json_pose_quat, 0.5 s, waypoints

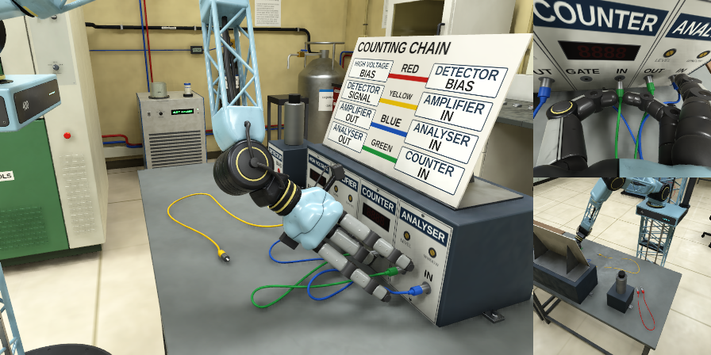R 773 -374 54, 78 -14 -61, -7 -99 14, 5, tips 0 -18 159, 30 94 176, 0 10 161, -30 95 176. Camera 442 -917 418, 24 91 -33, 97 -26 0
{"arm": {"position": [0.773, -0.374, 0.054], "rotation": [0.079, 0.898, -0.001, 0.434], "gripper": 0.005, "thumb": [0.000, -0.018, 0.159], "index": [0.030, 0.094, 0.176], "middle": [0.000, 0.010, 0.161], "ring": [-0.030, 0.095, 0.176]}}

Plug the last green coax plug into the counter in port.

{"arm": {"position": [0.777, -0.373, 0.054], "rotation": [0.080, 0.898, 0.000, 0.434], "gripper": 0.000, "thumb": [0.000, -0.009, 0.154], "index": [0.030, 0.095, 0.176], "middle": [0.000, -0.002, 0.154], "ring": [-0.030, 0.096, 0.176]}}
